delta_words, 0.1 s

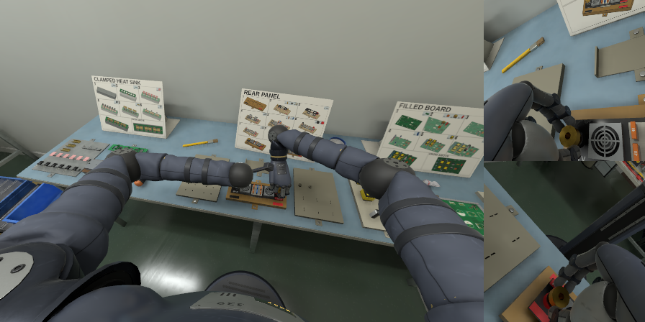R 153 562 335, 0 100 0, 9 0 -100, 22, tips 15 28 125, 23 64 125, 7 65 126, -10 40 66, -21 39 59. L -25 562 368, 0 100 0, 33 0 -94, 22, tips 15 -27 125, 24 -64 126, 6 -65 125, -10 -40 66, -22 -40 59. Base. Camera 1426, 0 76 66, 100 0 0

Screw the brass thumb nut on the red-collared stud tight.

R near 1 cw 4 close 16t501507498i500498499m499497499r500500500l500500499 L away 1 cw 4 close 16t501493498i499502499m500501500r500500500l500500499 B500500500
